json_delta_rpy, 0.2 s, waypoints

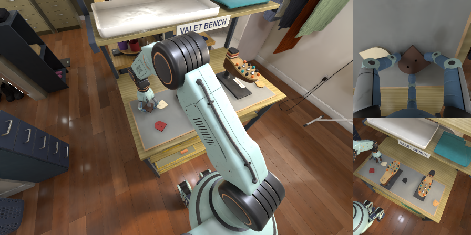R 550 138 33, 0 0 -100, 54 84 0, 58, tips 0 -36 146, 32 19 146, -33 19 146. Base. Camera 37 182 661, 49 -22 -84, -41 -91 0

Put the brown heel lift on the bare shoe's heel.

{"arm": {"position": {"x": -11.8, "y": -13.1, "z": 27.1}, "rotation": {"roll": 0.0, "pitch": 0.0, "yaw": -14.0}, "grip": 0.31, "thumb": {"thumb_x": 0.0, "thumb_y": 5.4, "thumb_z": -1.1}, "index": {"index_x": -7.8, "index_y": -4.2, "index_z": -1.9}, "middle": {"middle_x": 7.5, "middle_y": -4.4, "middle_z": -1.6}}, "base": {"forward": 0.2, "left": 0.0, "turn_left": 0.0}}
